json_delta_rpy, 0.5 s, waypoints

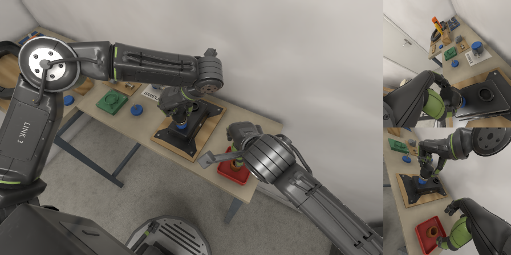R 440 -119 148, 1 0 -100, 82 57 1, 62, tips 15 8 124, 24 85 126, 7 85 125, -10 40 66, -21 39 59. L 481 96 141, 0 0 -100, 23 -97 0, 44, tips 16 -16 124, 23 -74 126, 6 -75 126, -10 -43 56, -22 -42 51. Base. Camera 200 -170 664, 41 32 -85, 50 -86 -8

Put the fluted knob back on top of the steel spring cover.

{"right": {"position": {"x": -0.1, "y": 0.4, "z": 0.2}, "grip": 0.65, "thumb": {"thumb_x": 0.1, "thumb_y": -0.9, "thumb_z": 0.3}, "index": {"index_x": 0.0, "index_y": 0.4, "index_z": 0.0}, "middle": {"middle_x": -0.5, "middle_y": 0.8, "middle_z": 0.3}, "ring": {"ring_x": 0.0, "ring_y": -0.1, "ring_z": 0.0}, "little": {"little_x": 0.2, "little_y": 0.0, "little_z": 0.1}}, "left": {"position": {"x": -0.3, "y": 0.1, "z": -1.6}, "rotation": {"roll": -0.5, "pitch": -0.1, "yaw": -65.0}, "grip": 0.30, "thumb": {"thumb_x": 0.4, "thumb_y": -27.0, "thumb_z": -6.0}, "index": {"index_x": -1.0, "index_y": 13.0, "index_z": -3.0}, "middle": {"middle_x": 0.0, "middle_y": 13.0, "middle_z": -4.0}, "ring": {"ring_x": -0.1, "ring_y": -0.2, "ring_z": -0.2}, "little": {"little_x": 0.6, "little_y": 0.8, "little_z": 0.2}}, "base": {"forward": -0.3, "left": -0.1, "turn_left": 0.0}}
